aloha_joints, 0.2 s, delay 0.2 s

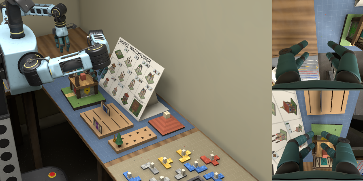R joints 106 24 -104 105 -77 79 73, 414 -32 174, -1 1 -100, -100 -9 0, 17, tips 19 -16 131, 19 16 131, -19 16 131, -19 -16 131. L joints 120 92 -113 136 -86 95 -43, 329 319 190, 0 0 -100, 5 -100 0, 50, tips 19 33 131, 19 -33 131, -19 -33 131, -19 33 131. Torso joints 693. Base. Camera -178 -1845 1305, 34 77 -54, 91 -41 0
[2.089, 1.599, -1.970, 2.370, -1.494, 1.661, -0.744, 0.45, 0.019, 0.033, 0.131, 0.019, -0.033, 0.131, -0.019, -0.033, 0.131, -0.019, 0.033, 0.131, 1.847, 0.423, -1.816, 1.835, -1.351, 1.373, 1.272, 0.15, 0.019, -0.016, 0.131, 0.019, 0.016, 0.131, -0.019, 0.016, 0.131, -0.019, -0.016, 0.131, 0.693, 0.000, 0.000, 0.000]

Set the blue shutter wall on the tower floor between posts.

[2.089, 1.598, -1.970, 2.370, -1.495, 1.662, -0.745, 0.45, 0.019, 0.033, 0.132, 0.019, -0.033, 0.131, -0.019, -0.032, 0.131, -0.019, 0.032, 0.131, 1.790, 0.740, -1.949, 2.029, -1.521, 1.295, 1.140, 0.15, 0.019, -0.016, 0.131, 0.019, 0.017, 0.131, -0.019, 0.017, 0.130, -0.019, -0.016, 0.130, 0.693, 0.000, 0.000, 0.000]
